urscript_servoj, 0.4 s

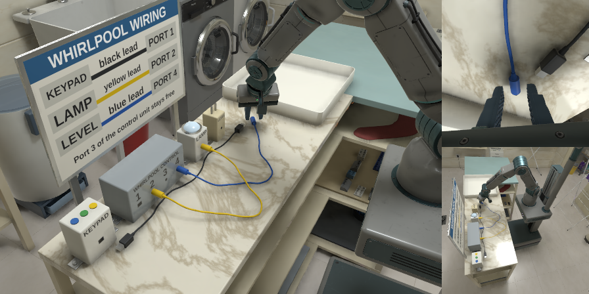R joints -30 35 -39 117 7 21 49, 549 -85 35, 21 -32 -92, 83 55 -1, 29. Torso joints 484. Base. Camera 173 844 665, 37 -71 -60, -89 -46 0
servoj([-0.5168, 0.6024, -0.6795, 2.0461, 0.1170, 0.3749, 0.8495])
rq_move(187)
set_torso([0.484])
set_base([0.000, 0.000, 0.0000])

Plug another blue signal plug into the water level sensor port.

servoj([-0.4817, 0.6412, -0.6450, 2.0455, 0.1324, 0.3291, 0.8345])
set_base([0.000, 0.000, -0.0005])
